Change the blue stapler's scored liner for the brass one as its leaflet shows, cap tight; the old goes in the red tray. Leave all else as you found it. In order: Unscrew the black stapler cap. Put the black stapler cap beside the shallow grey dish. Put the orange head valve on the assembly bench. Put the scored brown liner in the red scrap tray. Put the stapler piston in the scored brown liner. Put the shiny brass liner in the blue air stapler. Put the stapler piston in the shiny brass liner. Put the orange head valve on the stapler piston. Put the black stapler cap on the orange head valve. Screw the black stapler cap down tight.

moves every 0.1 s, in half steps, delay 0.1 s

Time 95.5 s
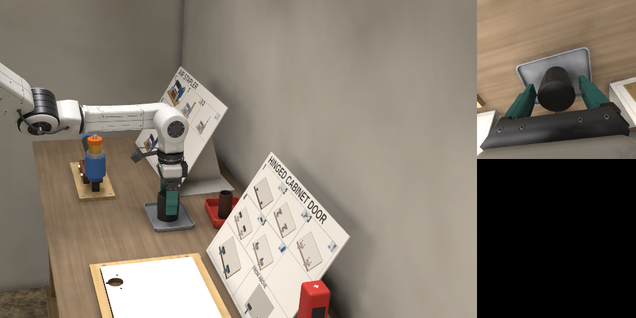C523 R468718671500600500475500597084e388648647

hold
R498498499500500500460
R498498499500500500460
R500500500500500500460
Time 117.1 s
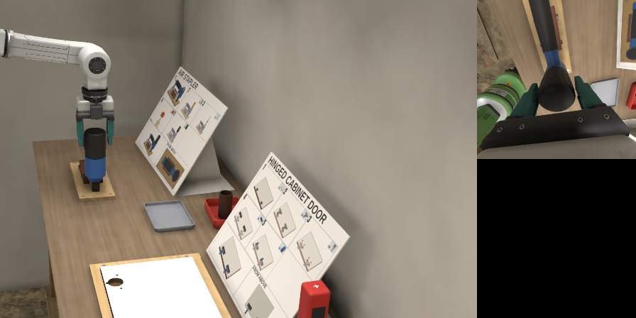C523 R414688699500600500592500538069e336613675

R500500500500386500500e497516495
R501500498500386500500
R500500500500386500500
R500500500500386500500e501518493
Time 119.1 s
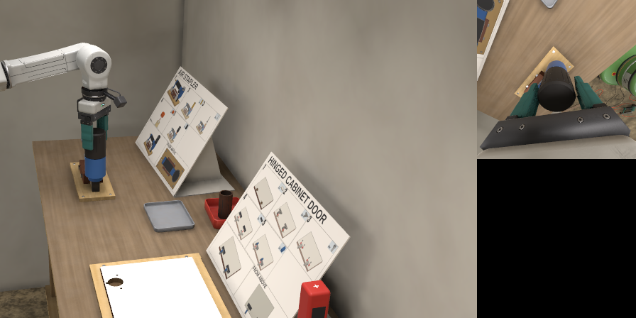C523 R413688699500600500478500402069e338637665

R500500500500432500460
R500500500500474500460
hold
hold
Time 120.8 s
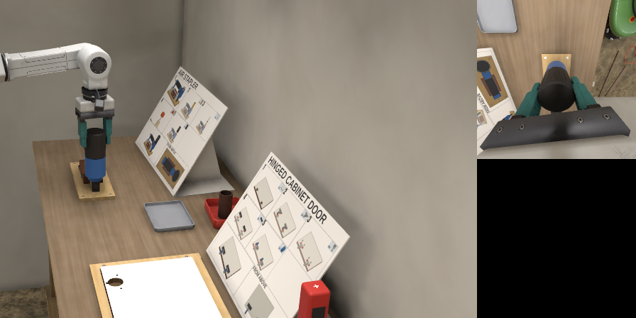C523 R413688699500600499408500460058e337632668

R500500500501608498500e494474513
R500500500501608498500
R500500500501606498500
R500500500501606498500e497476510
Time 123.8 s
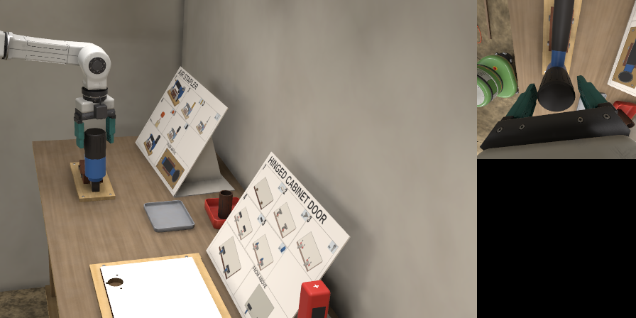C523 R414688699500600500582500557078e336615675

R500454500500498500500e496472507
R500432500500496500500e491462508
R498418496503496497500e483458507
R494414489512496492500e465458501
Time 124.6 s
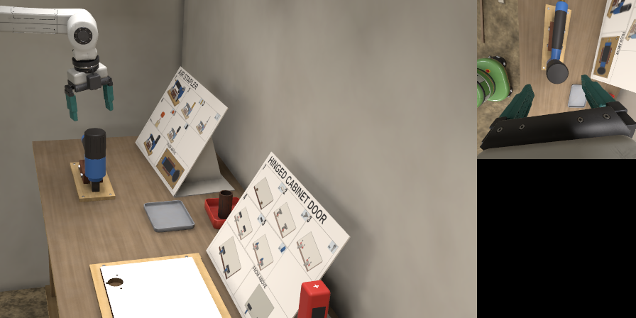C523 R412664696509598516579484559094e325601675

R488476474533500483500
R488482477529502485500
R489488480525502487500
R492494488515502492500
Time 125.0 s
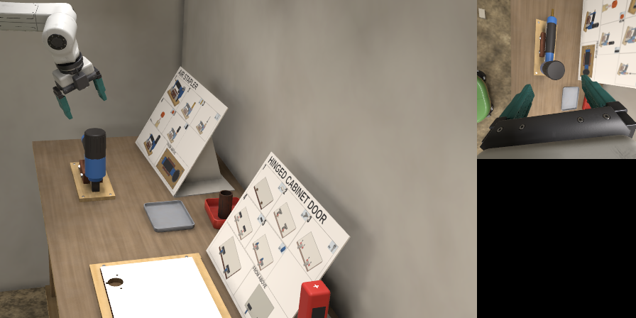C523 R409658690522589540576459550094e312600670

hold
hold
hold
hold
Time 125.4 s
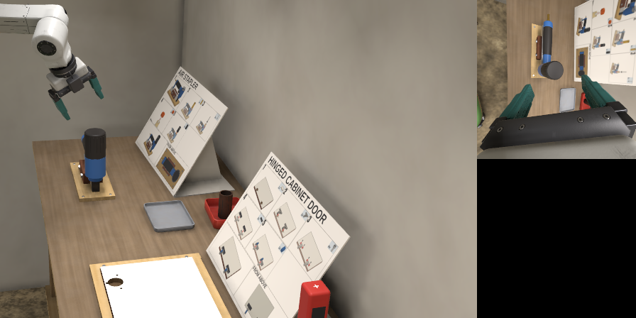C523 R408658689525587544575454548094e311601670

hold
hold
hold
hold
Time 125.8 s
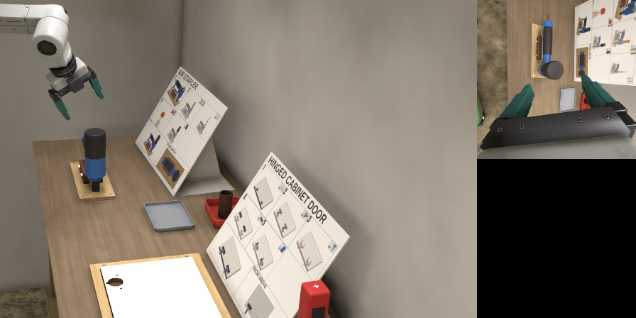C523 R408658689524587544575455548094e311601670

hold
hold
hold
hold
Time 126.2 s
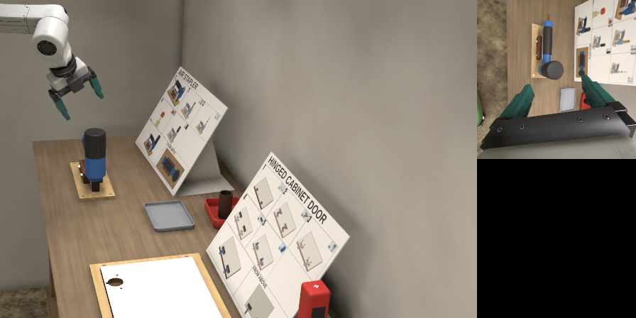C523 R408658689524587544575455548094e311601670

done
